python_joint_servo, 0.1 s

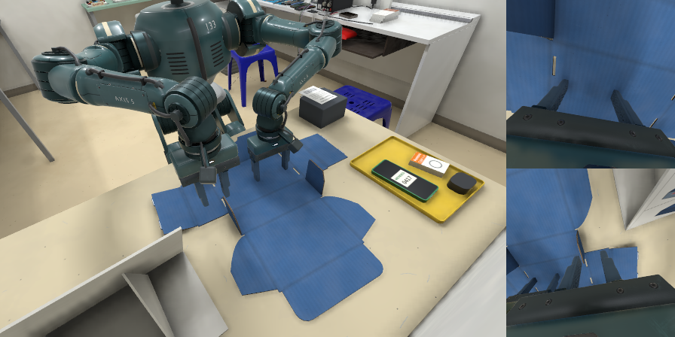R joints 104 21 -103 62 105 -89 40, 583 -148 123, 1 0 -100, -1 -100 0, 36. L joints 93 18 -101 86 93 -80 66, 483 44 15, 0 0 -100, -1 -100 0, 80. Torso joints 247. Base. Camera 942 -224 518, -67 31 -68, 47 88 -7
right.servo_j([1.813, 0.369, -1.800, 1.080, 1.836, -1.552, 0.690])
right.gripper.move(0.036)
left.servo_j([1.619, 0.320, -1.764, 1.498, 1.630, -1.397, 1.156])
left.gripper.move(0.080)
torso.move(0.247)
base.move(0.000, 0.000, 0.000)

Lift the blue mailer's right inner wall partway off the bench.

right.servo_j([1.855, 0.533, -1.833, 1.302, 1.843, -1.529, 0.737])
right.gripper.move(0.000)
left.servo_j([1.597, 0.314, -1.777, 1.485, 1.618, -1.378, 1.146])
base.move(0.000, 0.000, 0.001)
